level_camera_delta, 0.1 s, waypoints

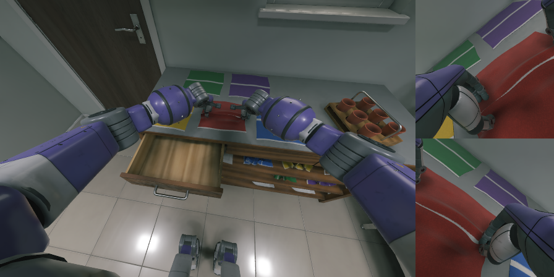R 179 524 481, 0 100 1, 18 -1 98, 0, tips 15 45 121, 19 57 125, 4 55 124, -12 52 122. L 2 524 514, 0 100 1, -24 2 -97, 32, tips 16 -29 123, 21 -73 125, 4 -78 125, -13 -75 122. Base. Head 8 56. Camera 1338, 0 83 56, 100 0 0

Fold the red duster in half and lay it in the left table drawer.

R501501500500500500500t504522489i500482492m501493497r500501500 L500503500500498500494t500502500i500500500m500503500 B500499500 E500499
